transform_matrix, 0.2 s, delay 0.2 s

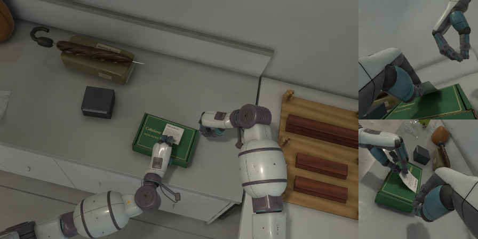R 724 -263 163, 0 0 -100, 18 98 -1, 0, tips 21 50 153, 30 64 154, 6 63 154. L 657 -126 126, 80 -2 -60, -60 -19 -78, 0, tips 21 -50 152, 25 -65 155, 8 -56 78. Base. Camera 178 -191 1342, 43 4 -90, 29 -95 9
right matrix: -0.983 0.185 -0.002 0.724 0.185 0.983 -0.005 -0.263 0.001 -0.005 -1.000 0.163; gripper: 0.000; thumb: 0.021 0.050 0.153; index: 0.030 0.064 0.154; middle: 0.006 0.063 0.154
left matrix: 0.101 -0.596 0.796 0.657 -0.981 -0.193 -0.020 -0.126 0.166 -0.779 -0.604 0.126; gripper: 0.000; thumb: 0.021 -0.050 0.152; index: 0.025 -0.065 0.155; middle: 0.008 -0.056 0.078
base: 0.000 0.000 0.000

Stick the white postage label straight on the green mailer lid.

right matrix: -0.983 0.185 -0.001 0.724 0.185 0.983 -0.005 -0.243 0.000 -0.005 -1.000 0.160; thumb: 0.022 0.052 0.152; index: 0.030 0.061 0.154; middle: 0.006 0.063 0.155
left matrix: 0.101 -0.597 0.796 0.655 -0.981 -0.194 -0.020 -0.127 0.166 -0.778 -0.606 0.123; thumb: 0.022 -0.056 0.150; index: 0.026 -0.056 0.151; middle: 0.009 -0.056 0.078
